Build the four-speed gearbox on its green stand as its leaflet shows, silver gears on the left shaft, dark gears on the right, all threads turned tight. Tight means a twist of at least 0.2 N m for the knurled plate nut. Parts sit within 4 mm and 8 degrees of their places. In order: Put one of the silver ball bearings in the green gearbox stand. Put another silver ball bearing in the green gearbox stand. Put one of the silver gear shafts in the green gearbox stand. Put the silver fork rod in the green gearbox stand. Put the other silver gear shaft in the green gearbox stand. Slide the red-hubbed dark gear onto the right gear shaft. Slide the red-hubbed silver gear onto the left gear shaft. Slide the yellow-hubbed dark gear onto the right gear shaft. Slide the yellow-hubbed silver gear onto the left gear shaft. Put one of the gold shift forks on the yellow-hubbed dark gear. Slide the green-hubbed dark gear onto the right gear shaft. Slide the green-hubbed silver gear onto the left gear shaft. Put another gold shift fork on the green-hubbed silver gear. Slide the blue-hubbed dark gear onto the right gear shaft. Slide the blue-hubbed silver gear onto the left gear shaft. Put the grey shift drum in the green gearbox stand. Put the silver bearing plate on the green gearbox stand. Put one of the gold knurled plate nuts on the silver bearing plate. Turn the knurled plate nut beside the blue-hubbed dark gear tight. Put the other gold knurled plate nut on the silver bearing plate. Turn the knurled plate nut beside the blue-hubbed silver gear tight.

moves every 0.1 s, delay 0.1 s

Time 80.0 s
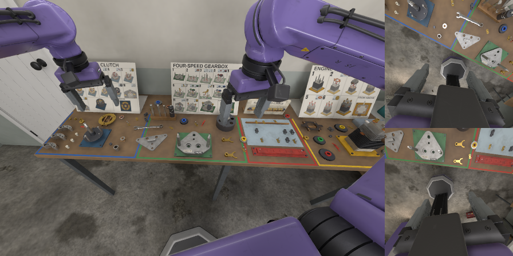C548 R536565318500600500597500524094e611532286 L427572340500600500597500524094e419512257

B541499468
L500503507 B553498459
B561497453
L502501503 B565497451
R502500500 L502500500 B564497452
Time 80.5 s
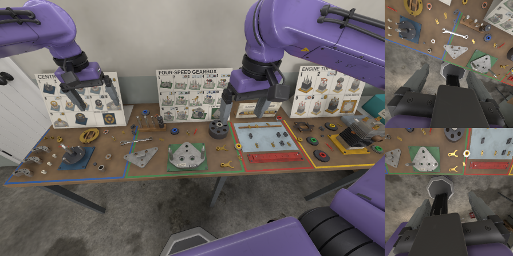C548 R537565318500600500597500524094e611532286 L427572340500600500597500524094e420512257

B560498455
B553498460
R500499498 B543499467
B530499477
L500498496 B514500489
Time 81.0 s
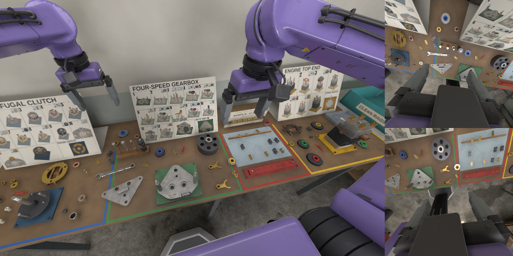C549 R537565317500600500597500524094e611532285 L427573340500600499597500524094e420512257

R499498495 L499497494
hold
hold
hold
L500502504
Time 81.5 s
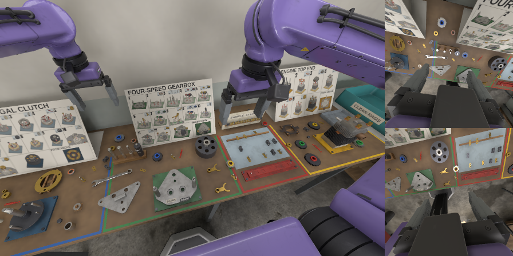C548 R536565318500600500597500524094e611532287 L427572340500600500597500524094e419512257

hold
hold
hold
hold
hold
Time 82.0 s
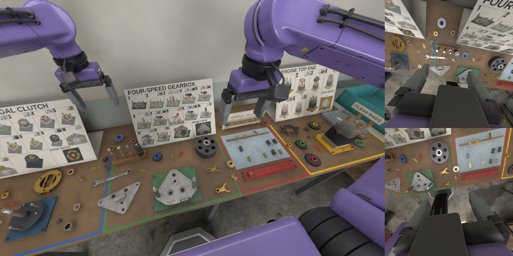C548 R536565318500600500597500524094e611532286 L427572340500600500597500524094e419512257

L493507498500500500460
L485514495500500500460
L473525490500500500468
L465533487
L459539486
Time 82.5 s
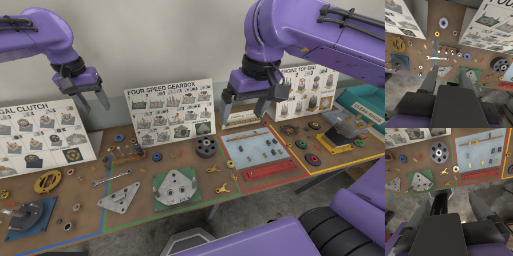C548 R536565318500600500597500524094e611532286 L421578338500600500597500524041e414513254

L457541485
L456542485
L456542484e471514492
L456542484
L456542484
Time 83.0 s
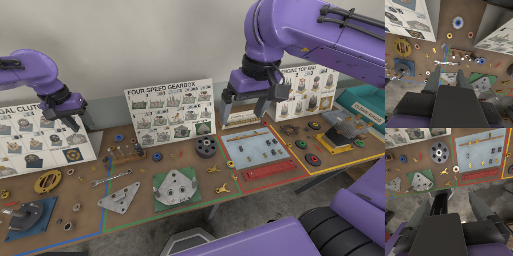C548 R536565318500600500597500524094e611532286 L404594332500600500597500524041e405516251

L456542485
L456542485
L457542485
L456542484e476523496
L456542484
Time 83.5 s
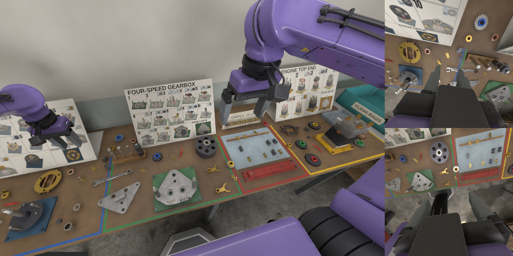C548 R536565318500600500597500524094e611532286 L385613326500600500597500524041e394524249

L456542485
L460541486
L466540488
L477534492
L487526496
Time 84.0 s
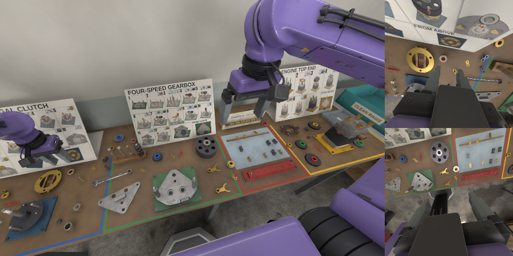C548 R536565318500600500597500524094e611532286 L367632319500600500597500524041e386535249

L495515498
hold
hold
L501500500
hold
